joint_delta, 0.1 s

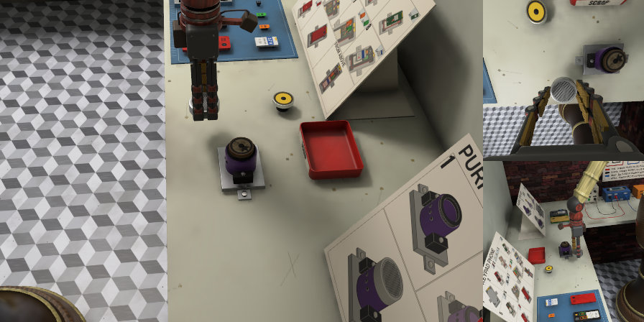R joints -28 32 42 70 -1 36 -162, 580 292 83, 0 -1 -100, 18 -98 1, 57. Torso joints 382. Camera 685 -404 703, -3 66 -75, 100 7 2

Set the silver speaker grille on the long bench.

R491530511488508467494491
